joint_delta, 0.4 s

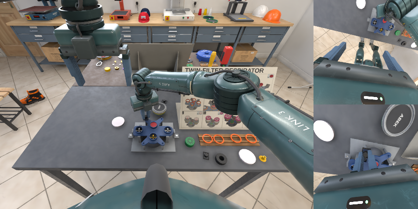R joints 83 -6 -106 50 -86 74 -148, 530 52 81, 0 0 -100, 40 -92 -1, 14. L joints 119 38 -94 107 -64 97 -110, 395 131 373, 0 0 -100, 0 -100 0, 110. Torso joints 499. Base. Head 0 45. Camera 111 0 570, 71 0 -70, 0 -100 0

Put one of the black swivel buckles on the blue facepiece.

R492500497496497494497495
